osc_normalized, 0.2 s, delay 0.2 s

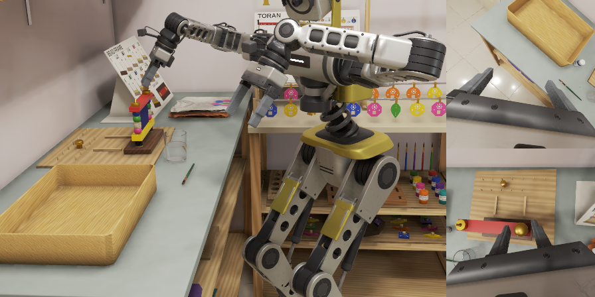R 357 -450 196, 48 -22 -85, -41 -91 0, 44. L 463 227 236, 58 -11 -81, -18 -98 0, 110. Base. Camera 1240 1313 591, -53 -79 -31, -83 56 -4

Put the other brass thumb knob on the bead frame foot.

[0.007, -0.002, 0.078, 0.000, 0.000, 0.000, 0.20, 0.000, 0.000, 0.000, 0.000, 0.000, 0.000, -1.00, 0.000, 0.000, 0.000]
